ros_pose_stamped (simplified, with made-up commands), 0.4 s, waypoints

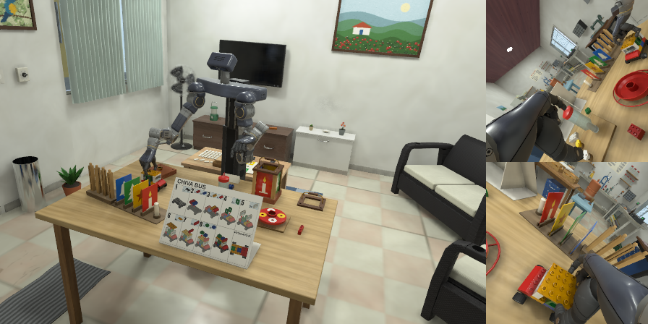R 601 -69 95, -4 7 -100, 96 28 -2, 42, tips 16 7 115, 16 84 116, 6 45 62, -10 43 56, -22 41 51. L 344 370 243, 46 14 -88, -87 28 -41, 54, tips 15 1 124, 15 -94 126, 6 -44 74, -10 -40 66, -22 -39 60. Base. Camera 1756 1389 906, -76 -53 -37, -59 80 6
right_pose: {position: {x: 0.6011, y: -0.0693, z: 0.0949}, orientation: {x: -0.601, y: -0.798, z: -0.017, w: 0.036}}
right_gripper: {position: 0.0417}
right_thumb: {thumb_x: 0.0156, thumb_y: 0.0074, thumb_z: 0.1150}
right_index: {index_x: 0.0161, index_y: 0.0837, index_z: 0.1157}
right_middle: {middle_x: 0.0063, middle_y: 0.0446, middle_z: 0.0624}
right_ring: {ring_x: -0.0100, ring_y: 0.0432, ring_z: 0.0562}
right_little: {little_x: -0.0217, little_y: 0.0413, little_z: 0.0514}
left_pose: {position: {x: 0.3444, y: 0.3705, z: 0.2428}, orientation: {x: -0.595, y: 0.765, z: -0.086, w: 0.231}}
left_gripper: {position: 0.0544}
left_thumb: {thumb_x: 0.0150, thumb_y: 0.0006, thumb_z: 0.1242}
left_index: {index_x: 0.0153, index_y: -0.0940, index_z: 0.1256}
left_middle: {middle_x: 0.0063, middle_y: -0.0436, middle_z: 0.0739}
left_ring: {ring_x: -0.0099, ring_y: -0.0403, ring_z: 0.0659}
left_little: {little_x: -0.0217, little_y: -0.0395, little_z: 0.0596}
base: {forward: 0.0000, left: 0.0000, turn_left: 0.000}

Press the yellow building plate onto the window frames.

right_pose: {position: {x: 0.6006, y: -0.0683, z: 0.1054}, orientation: {x: -0.602, y: -0.798, z: -0.016, w: 0.037}}
right_gripper: {position: 0.0449}
right_thumb: {thumb_x: 0.0150, thumb_y: 0.0051, thumb_z: 0.1204}
right_index: {index_x: 0.0151, index_y: 0.0881, index_z: 0.1218}
right_middle: {middle_x: 0.0063, middle_y: 0.0434, middle_z: 0.0718}
right_ring: {ring_x: -0.0099, ring_y: 0.0419, ring_z: 0.0606}
right_little: {little_x: -0.0209, little_y: 0.0385, little_z: 0.0561}
left_pose: {position: {x: 0.3437, y: 0.3708, z: 0.2430}, orientation: {x: -0.600, y: 0.762, z: -0.085, w: 0.229}}
left_gripper: {position: 0.0543}
left_thumb: {thumb_x: 0.0155, thumb_y: 0.0011, thumb_z: 0.1242}
left_index: {index_x: 0.0158, index_y: -0.0940, index_z: 0.1256}
left_middle: {middle_x: 0.0063, middle_y: -0.0436, middle_z: 0.0741}
left_ring: {ring_x: -0.0099, ring_y: -0.0404, ring_z: 0.0653}
left_little: {little_x: -0.0211, little_y: -0.0393, little_z: 0.0586}
base: {forward: -0.0008, left: 0.0006, turn_left: 0.000}
